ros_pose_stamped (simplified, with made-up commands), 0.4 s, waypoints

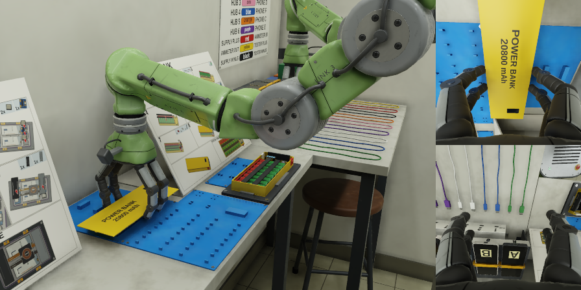R 328 -514 144, 0 0 -100, 0 100 0, 126, tips 18 -74 147, 18 74 147, -18 74 147, -18 -75 146. L 529 112 31, 0 0 -100, 99 -11 0, 77, tips 18 47 147, 18 -46 147, -18 -46 147, -18 46 147. Base. Camera 127 829 420, 29 -90 -31, -95 -32 3
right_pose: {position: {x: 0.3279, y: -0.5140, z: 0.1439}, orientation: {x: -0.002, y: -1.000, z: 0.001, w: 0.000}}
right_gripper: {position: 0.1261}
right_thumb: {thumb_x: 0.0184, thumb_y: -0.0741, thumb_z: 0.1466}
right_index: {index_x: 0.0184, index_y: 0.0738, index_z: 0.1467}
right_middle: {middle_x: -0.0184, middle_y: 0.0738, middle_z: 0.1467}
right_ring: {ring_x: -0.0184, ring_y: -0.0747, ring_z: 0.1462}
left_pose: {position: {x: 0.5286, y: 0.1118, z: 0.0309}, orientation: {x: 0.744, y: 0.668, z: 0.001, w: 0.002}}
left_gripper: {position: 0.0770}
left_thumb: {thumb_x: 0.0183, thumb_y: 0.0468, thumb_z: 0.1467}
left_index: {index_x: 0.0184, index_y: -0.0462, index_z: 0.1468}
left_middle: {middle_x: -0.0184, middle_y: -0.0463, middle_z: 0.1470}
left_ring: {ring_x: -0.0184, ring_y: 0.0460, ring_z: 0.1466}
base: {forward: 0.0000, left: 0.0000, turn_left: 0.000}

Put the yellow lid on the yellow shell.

right_pose: {position: {x: 0.3277, y: -0.5148, z: 0.1436}, orientation: {x: 0.000, y: -1.000, z: 0.001, w: 0.000}}
right_thumb: {thumb_x: 0.0184, thumb_y: -0.0738, thumb_z: 0.1467}
right_index: {index_x: 0.0184, index_y: 0.0736, index_z: 0.1467}
right_middle: {middle_x: -0.0184, middle_y: 0.0736, middle_z: 0.1467}
right_ring: {ring_x: -0.0184, ring_y: -0.0743, ring_z: 0.1463}
left_pose: {position: {x: 0.4562, y: 0.1172, z: 0.0562}, orientation: {x: 0.745, y: 0.667, z: 0.003, w: 0.001}}
left_gripper: {position: 0.0620}
left_thumb: {thumb_x: 0.0183, thumb_y: 0.0451, thumb_z: 0.1466}
left_index: {index_x: 0.0184, index_y: -0.0406, index_z: 0.1468}
left_middle: {middle_x: -0.0184, middle_y: -0.0402, middle_z: 0.1469}
left_ring: {ring_x: -0.0184, ring_y: 0.0383, ring_z: 0.1465}
base: {forward: -0.0001, left: -0.0006, turn_left: -0.001}
